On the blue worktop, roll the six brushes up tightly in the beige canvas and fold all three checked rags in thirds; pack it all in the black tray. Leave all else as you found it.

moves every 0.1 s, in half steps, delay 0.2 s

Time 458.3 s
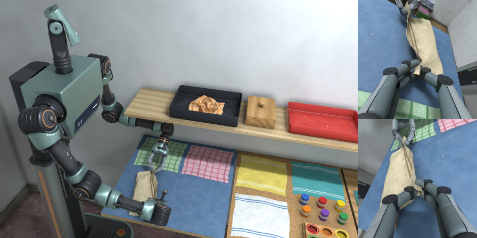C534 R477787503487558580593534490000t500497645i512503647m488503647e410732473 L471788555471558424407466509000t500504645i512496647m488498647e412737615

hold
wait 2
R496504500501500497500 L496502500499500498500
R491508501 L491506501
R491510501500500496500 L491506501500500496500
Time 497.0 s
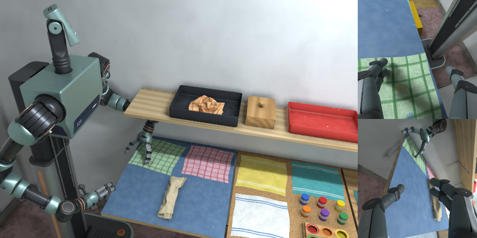C534 R423779510562527574551415487052t500465646i512534646m488534646e323719480 L445790584462577449415493553122t500569646i512432646m488429646e395726640

L483502480499500505500
L481502476497500506500m500507501
L482502473497500506500
L483502471497500506500m500505502
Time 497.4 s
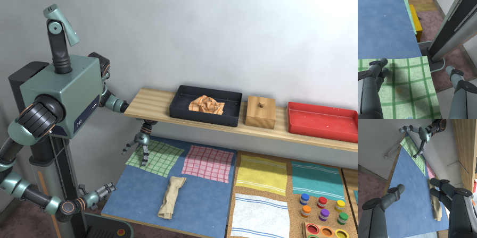C534 R423779510562527574551415487052t500465646i512534646m488534646e323719480 L441790580461575447415493553120t500569646i512432646m488433646e392727637

L482502469495500507500
L484502468494500506500m500503502
L483502466497500506500m500502501
L484502465497500506500
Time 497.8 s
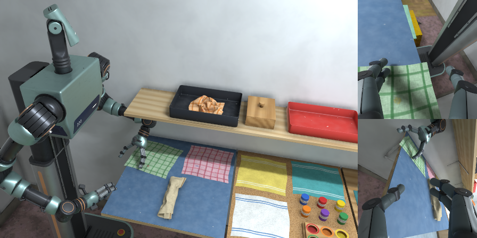C534 R423779510562527574551415487052t500465646i512534646m488534646e323719480 L438790574459572443415493552119t500569646i512432646m488434647e389730632

L485502467495500507500m500501501
L489502474
hold
Lm500501500
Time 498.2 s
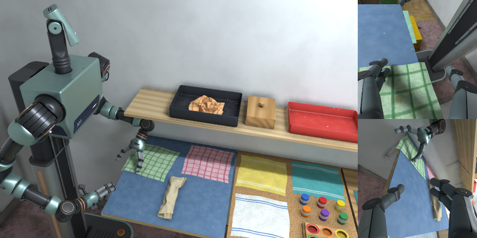C534 R423779510562527574551415487052t500465646i512534646m488534646e323719480 L435790567457569441415493552120t500569646i512432646m488434647e387732625

hold
Lm500500499
L498498501
L499488503503500501500
L507480517504500500500m500499500
L520480535507500496500
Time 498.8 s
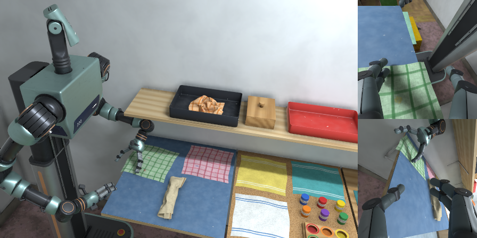C534 R423779510562527574551415487052t500465646i512534646m488534646e323719480 L435790567457568441415492553120t500569646i512432646m488433647e387732625

R500500500 L531488545507500496500
L533500548505502497500
L524512537
L512516521
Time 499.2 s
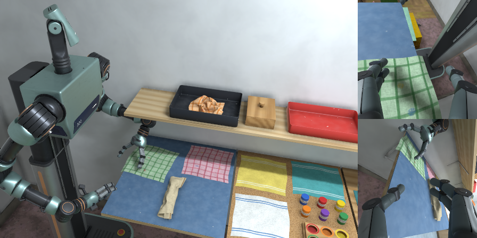C534 R423779510562527574551415487052t500465646i512534646m488534646e323719480 L440787575458572445415491552120t500569646i512432646m488432647e392729634

L502514508
L500510500
L498506497
L495504491
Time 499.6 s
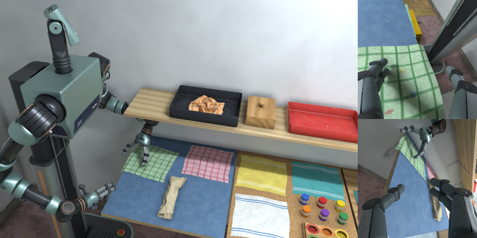C534 R423779510562527574551415487052t500465646i512534646m488534646e323719480 L442790579458572445416491553120t500569646i512432646m488432647e394728635

L492502482499500503500
L487502473498500504500
L485502467496500505500
L482502462496500505500
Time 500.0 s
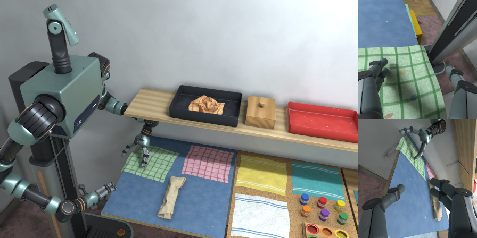C534 R423779510562527574551415487052t500465646i512534646m488534646e323719480 L442790577459572444415492553121t500569646i512432646m488431646e392730632

L481502460496500505500
L479502459495500507500m500502501
L478502457495500507500
L479502456494498506500
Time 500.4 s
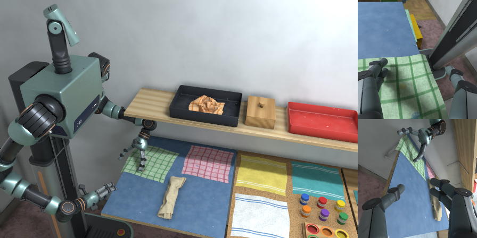C534 R423779510562527574551415487052t500465646i512534646m488534646e323719480 L438790569457569441415493553121t500569646i512432646m488431646e389733625

L479502456494500506500m500503501
L479502456495500507500m500503501
L480502458495500507500m500503501
L480502458494500506500m500503501
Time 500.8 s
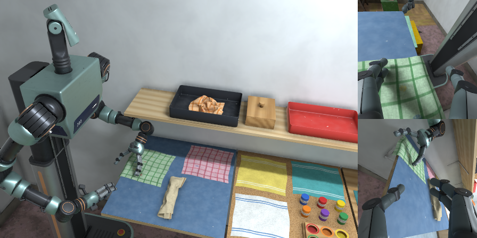C534 R423779510562527574551415487052t500465646i512534646m488534646e323719480 L434790559456564438415493553121t500569646i512432646m488431646e386735616

L480502458496500505500m500504501
L482502462497500506500
L483502466497500506500
L485502470498500504500
